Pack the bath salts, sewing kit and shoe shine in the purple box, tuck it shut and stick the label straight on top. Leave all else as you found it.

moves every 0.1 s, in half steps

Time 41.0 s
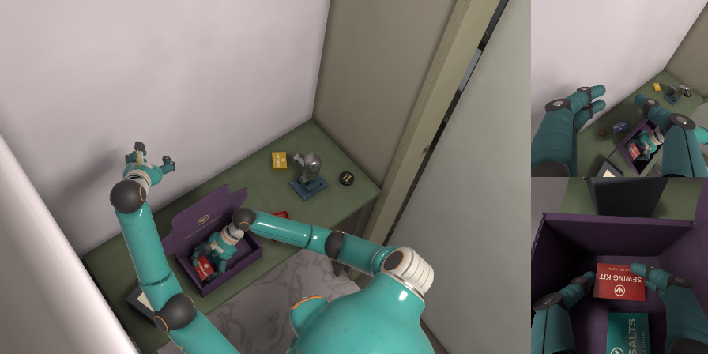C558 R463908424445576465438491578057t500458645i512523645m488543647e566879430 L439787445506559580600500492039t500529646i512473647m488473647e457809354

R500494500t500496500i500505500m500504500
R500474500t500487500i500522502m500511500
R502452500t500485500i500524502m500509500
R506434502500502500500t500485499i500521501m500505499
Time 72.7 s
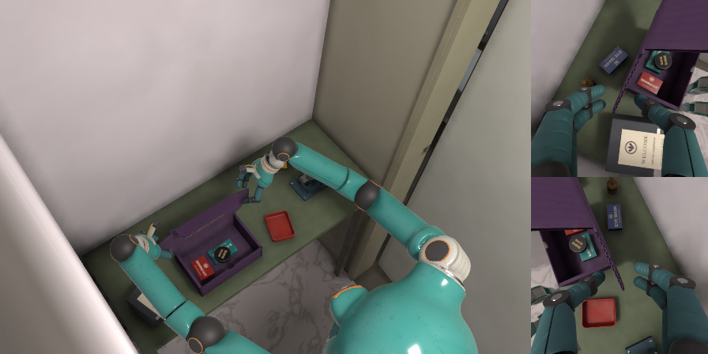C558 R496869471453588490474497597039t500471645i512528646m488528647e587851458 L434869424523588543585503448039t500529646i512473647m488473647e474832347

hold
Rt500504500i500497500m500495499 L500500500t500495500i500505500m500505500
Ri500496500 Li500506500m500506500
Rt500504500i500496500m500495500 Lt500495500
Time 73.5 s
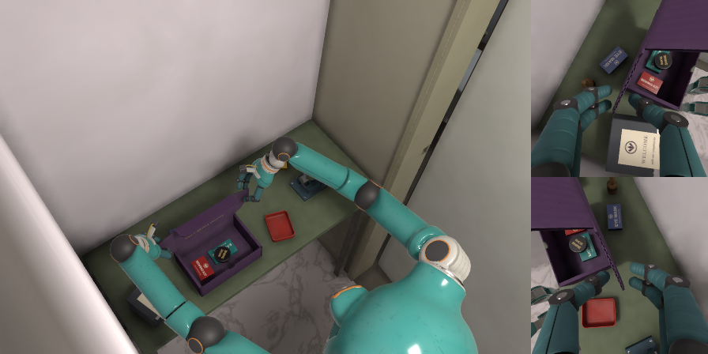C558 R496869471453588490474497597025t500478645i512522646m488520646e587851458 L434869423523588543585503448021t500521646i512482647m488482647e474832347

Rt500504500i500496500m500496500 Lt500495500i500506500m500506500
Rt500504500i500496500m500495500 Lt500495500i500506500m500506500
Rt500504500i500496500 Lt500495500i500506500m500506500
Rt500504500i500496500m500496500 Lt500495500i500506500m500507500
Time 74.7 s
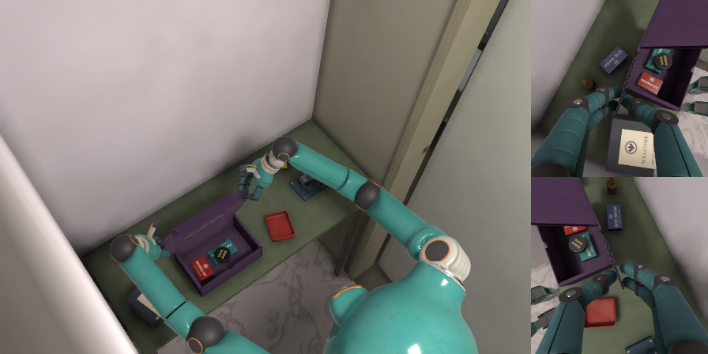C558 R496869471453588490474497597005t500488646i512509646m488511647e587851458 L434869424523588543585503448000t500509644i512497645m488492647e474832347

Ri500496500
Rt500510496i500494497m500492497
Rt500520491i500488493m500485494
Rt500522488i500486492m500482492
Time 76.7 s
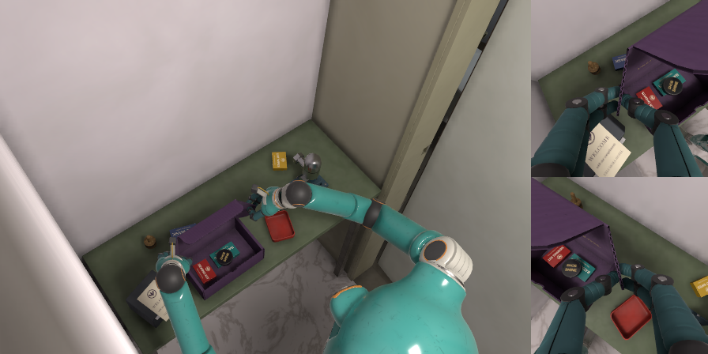C558 R501871459446580527532489594000t500492644i512505645m488508645e592867450 L445871415489580559599511504000t500508644i512495645m488494646e480867326

R491506476500524506500 L522508501506476498500
R491506478500524508500 L522508503506476498500
R491506478500522508500 L524508505506478498500i500519491m500519491
R489506478500522506500t500520488i500481490m500484492 L524510505506478498500
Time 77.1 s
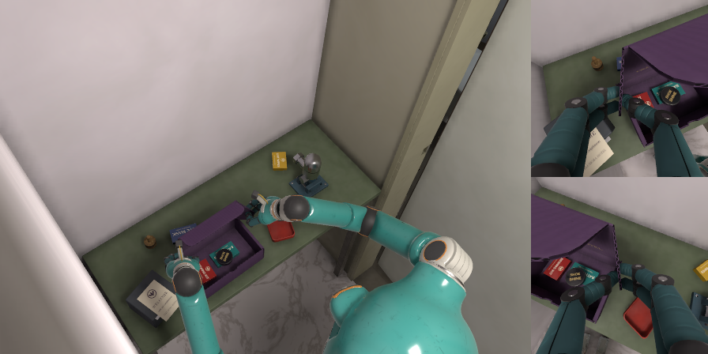C558 R500872455448577536547491588000t500492644i512506646m488507645e589870446 L449872415480577560597509521000t500509644i512495645m488495645e484873325

R487506480500524506500 L522510507506476498500
R485506480498524508500 L520510509506476496500i500521489m500517491
R485506482498524508500e477504481 L522510511506478496500
R485506482500522506500 L522510511506478498500
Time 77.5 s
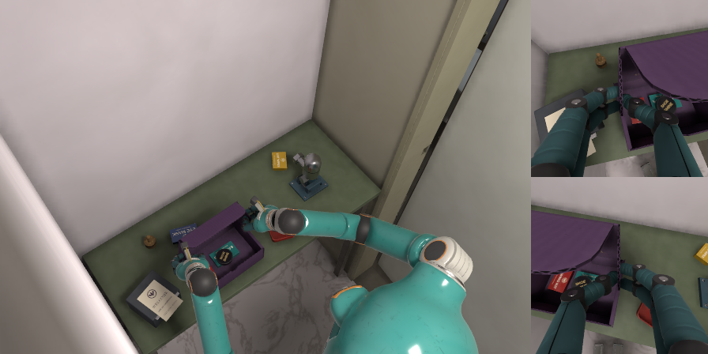C558 R498873451452574547566495575000t500492644i512507646m488506644e585872441 L453872415468574559591505542000t500509644i512494646m488496645e489877326

R483504483500522506500i500479489m500486494 L522510513506478498500
R483504483500520508500 L520510513506480498500
R489510482506514510500 L520516507510488502500
R499516482512506512500 L520522499514496508500i500523488m500515493
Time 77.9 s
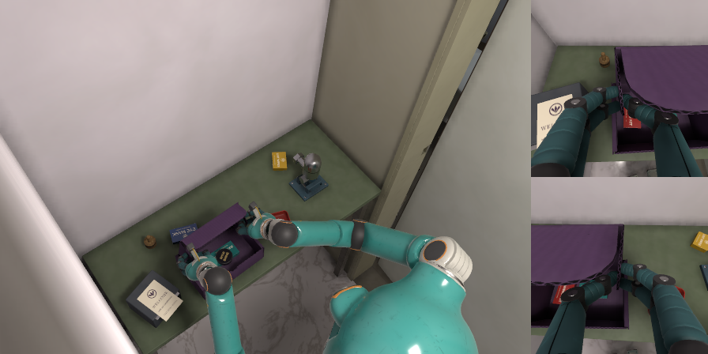C558 R496874448455570556577498564000t500492644i512508646m488505644e581873436 L456873416459570559583502556000t500509644i512493646m488496645e495882327

R505522482516498513500t500521488i500477488m500488494 L518526493516502513500
R505524484520494513500 L516528491517508515500
R506524486522492511500 L514530492517510517500
R506526486522492511500e538518507 L512532494517508517500e532530439
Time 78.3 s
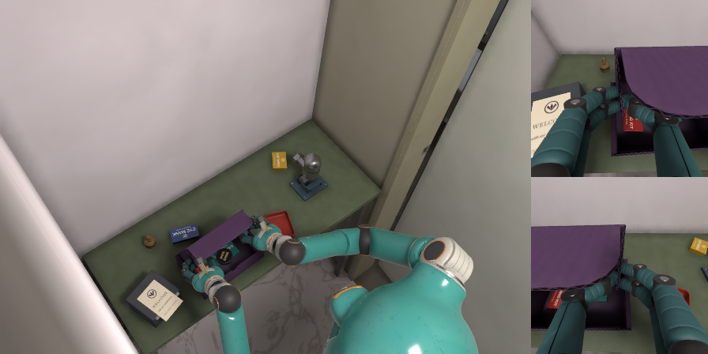C558 R499878446448556565577497564000t500492644i512508646m488505644e588879435 L458877413452556568583503555000t500509644i512493646m488496645e502890316

R506526486522492511500 L512532494517508517500
R506526488522492511500e540526491 L512532494517508517500
R506526488522492511500e541532481 L510534496515508518500
R506526490522490509500e540524489 L508534496515510520500
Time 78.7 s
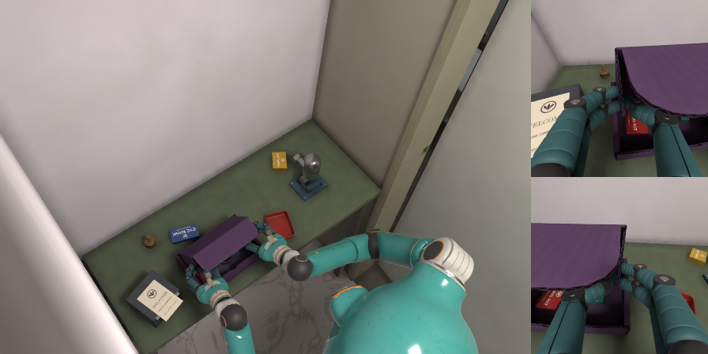C558 R501883444441540571575494566000t500492644i512508646m488505644e597884433 L460882411448539576584507554000t500509644i512493646m488496645e510895304

R504526492524490507500 L506534496513512520500
R504526494524490505500 L504534496511510520500
R502522494520490503500 L502530498509508516500
R500518494516492501500i500476487m500489495 L504526500504508512500
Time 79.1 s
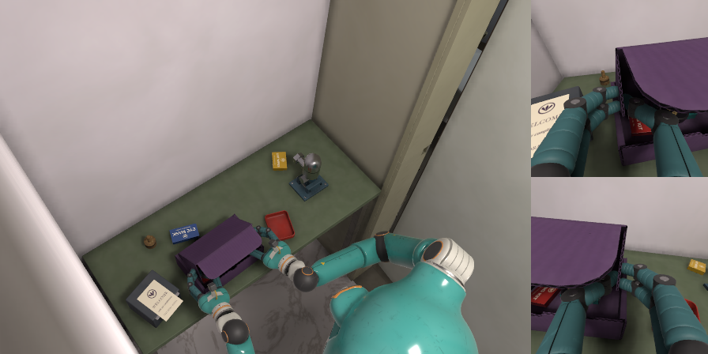C558 R502887443436526573572488568000t500492644i512508646m488505644e604887434 L460886409448525582585513550000t500509644i512493645m488496645e516897295

L502520502502506508500
R496506496 L502514504
hold
Li500524487m500514493
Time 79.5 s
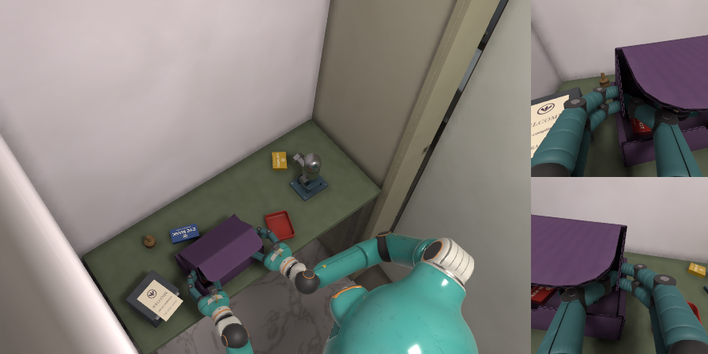C558 R503888443435521573571485569000t500492644i512508646m488505645e606887434 L460887409449520583586515549000t500509644i512493645m488496645e516897293

Lt500482490i500518491m500510495
Lt500494498i500507498m500504499
L502508504t500501500i500499500m500499500
L500508502t500502500i500498500m500498500
L500508500t500503499i500498499m500497499
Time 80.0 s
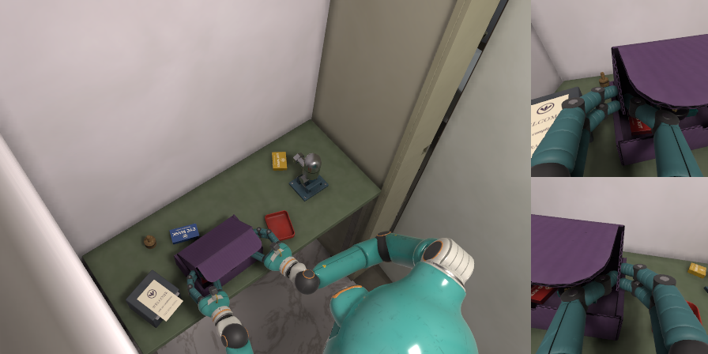C558 R503888443434521572571485569000t500492644i512507645m488505645e606887434 L460887409449521584586515549001t500511645i512490646m488494646e516897293

R496502498502498498500 L508502488t500504499i500498499m500496499
L515494472t500513500i500488500m500483500
L525488453t500520501i500478500m500477500
L532486441496500500500i500478500m500474500
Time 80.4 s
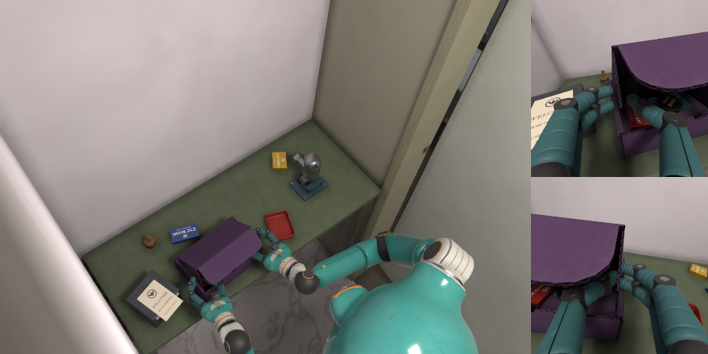C558 R502888442434521572571485569000t500492644i512507645m488505645e605887434 L463886403450521584586516548025t500522645i512479646m488481645e519897287

L532482451488502500500i500487500m500486501e498488452
L527478467480504501500i500496500m500495501
L527474481472506501500t500502500i500501500
Rm500490495 L530470489466508499500
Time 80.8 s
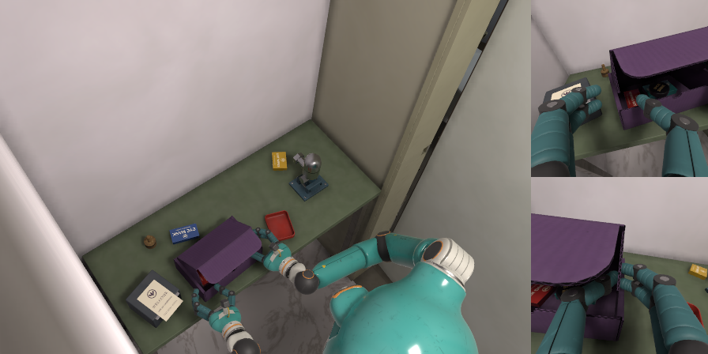C558 R502888442434521572571485569000t500492644i512507645m488505645e605887434 L469883394451530582587521545048t500532645i512467646m488467646e515894280

L528466497464512497500
L524464503466516497500
L519462515468520497500
L515460526470524495500
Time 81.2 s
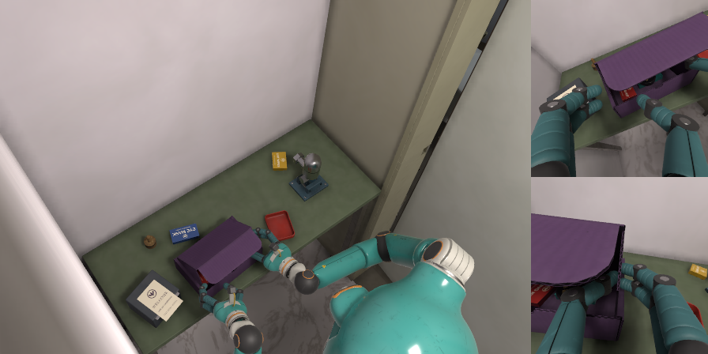C558 R502888442434521572571484569000t500492644i512507645m488505645e605887434 L476874395461553575592530526048t500533645i512468646m488468646e497887290

L511460534474528493500
L509462538478530493500
L505468538482532493500
L505474538484534493500
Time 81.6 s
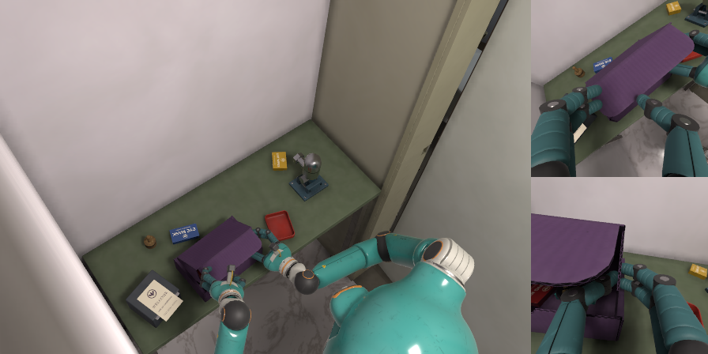C558 R502888442434521572571485569000t500492644i512507645m488505645e605887434 L479867402481567571596528499048t500533645i512468646m488468646e483876304

L505480536486534492500
L505484534486534492500
L503490530488536492500
L503496530488536492500
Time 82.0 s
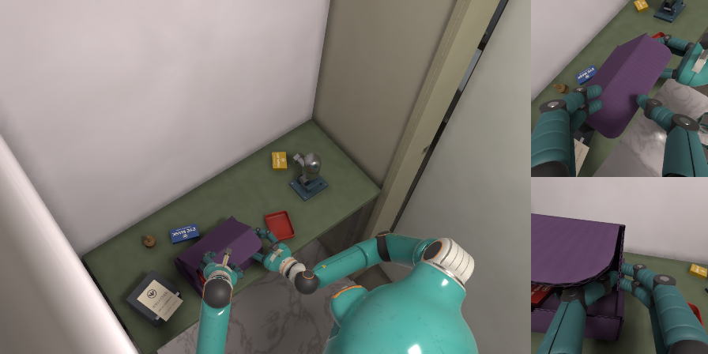C558 R502888442434521572571485569000t500492644i512507645m488505645e605887434 L480863410503576565593521471048t500533645i512468646m488468646e476867313

L505498528490536494500
L505498528490536494500
L505498526490534494500
L503498526490534494500
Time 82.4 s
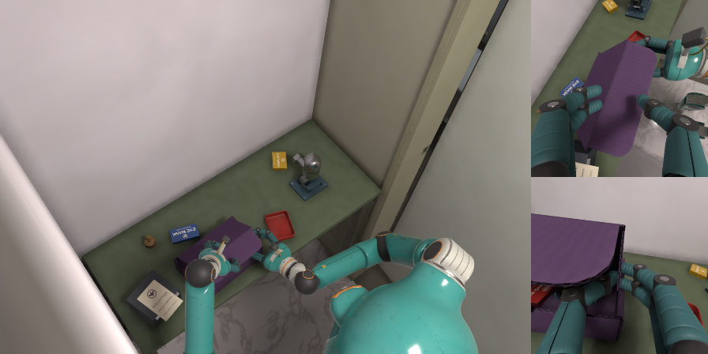C558 R502888442434521572571485569000t500492644i512507645m488505645e605887434 L482863415523580555583514445048t500533645i512468646m488468646e474860322

L503498526490536494500
Rt500522487i500476487m500491496 L503498528488536494500
L503500530488536494500
L503502528490534492500
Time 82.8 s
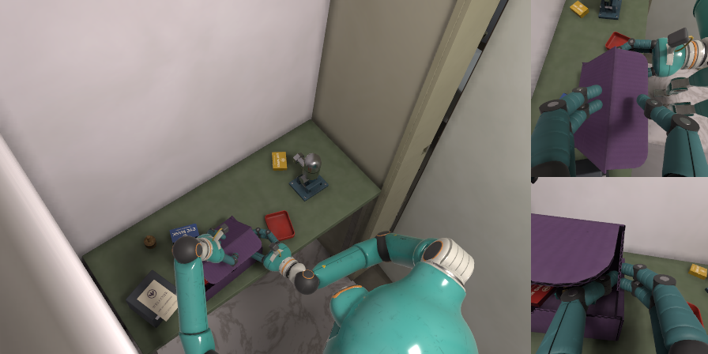C558 R502888442434521572571485569000t500492644i512507645m488505645e605887434 L483863421540583539565505424048t500533645i512468646m488468646e474852334

L503510524490528494500e503462546
L503518518492522496500e501464530
L500528510496514498500e502484514
L498534504
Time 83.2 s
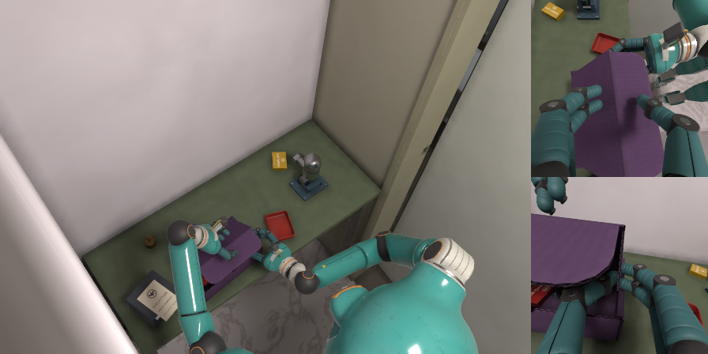C558 R502888442434521572571485569000t500492644i512507645m488505645e605887434 L484866425549583526550498414048t500533645i512468646m488468646e474845342

L498536502
L500526500
L500514500
L500508500
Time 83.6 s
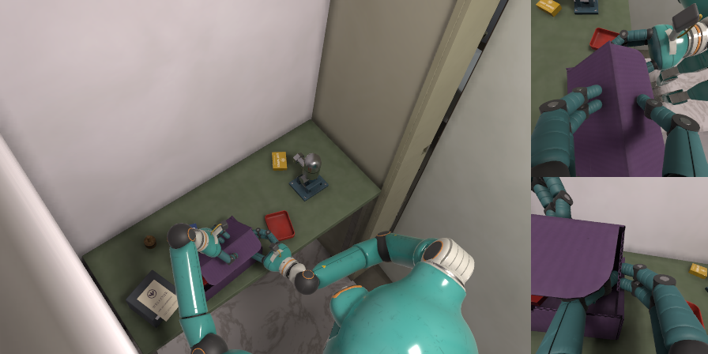C558 R502888442434521572571484569000t500492644i512507645m488505645e606887434 L484871425549583527550498414049t500533645i512468646m488467646e475847341

hold
hold
R502498502t500517491i500481491m500493497
Rt500506497i500493497m500498499
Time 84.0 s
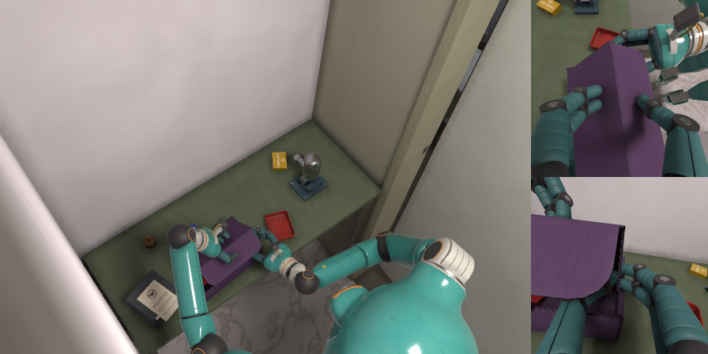C558 R502888442434521572570484569000t500492644i512507645m488505645e606887434 L484872425549583527550498414049t500533645i512468646m488467646e475847341

R502498502t500499500i500501500m500501500 L500504498498500500500m500502500
R504498500t500498500i500502500m500502500
R514496492t500498499i500504500m500504500
R527494479t500498499i500504500m500504500e514506500 Lt500499501
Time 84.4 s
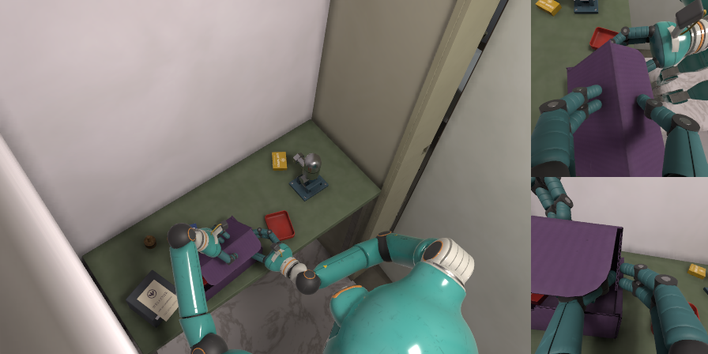C558 R504888442434521572570484569003t500487645i512509645m488507645e607887434 L484872425549583526550498413049t500534645i512468646m488467646e475847341

R539490467e518508495
R545486463e522512491 L500502500m500503500
R539486477496498498500m500502500
R530488501490494496500t500500501i500502501m500504501
